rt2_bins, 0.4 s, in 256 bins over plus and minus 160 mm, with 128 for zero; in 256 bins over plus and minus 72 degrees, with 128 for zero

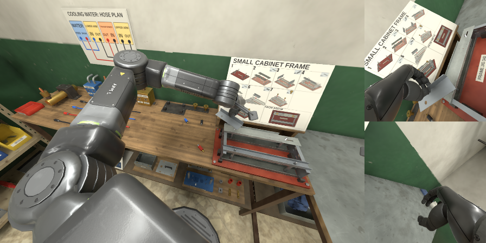R 502 -410 237, 34 -42 -84, 75 -42 51, 33, tips 15 23 124, 24 70 125, 7 71 125, -10 40 66, -22 39 60. L 545 93 181, 19 11 -98, -94 30 -15, 0, tips 15 -42 124, 24 -54 125, 6 -54 125, -10 -43 56, -22 -42 51. Base. Head 34 46. Camera 66 44 579, 57 39 -72, 56 -83 -1

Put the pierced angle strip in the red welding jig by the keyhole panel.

0 128 128 128 128 128 128 169 128 128 128 128 128 128 128 128 128 128 128 128 128 128 128 148 97 118 128 128 157 255 128 128 128 128 128 128 128 128 128 128 128 128 128 128 128 128 128 128 128 128
